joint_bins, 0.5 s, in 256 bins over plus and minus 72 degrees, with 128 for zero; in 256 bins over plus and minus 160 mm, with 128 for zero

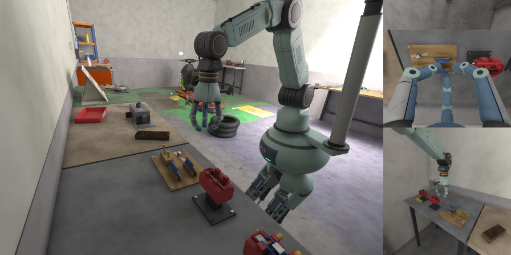R joints -23 23 86 -3 65 -53, 482 200 194, -1 0 -100, 24 97 0, 26, tips 0 -21 147, 18 11 147, -18 11 147. Torso joints 285. Base. Camera 658 754 428, -21 -90 -38, -98 21 4

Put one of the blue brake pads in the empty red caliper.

131 139 122 128 123 125 48 128 128 128 128 128 128 128 128 128 128 128 128 128
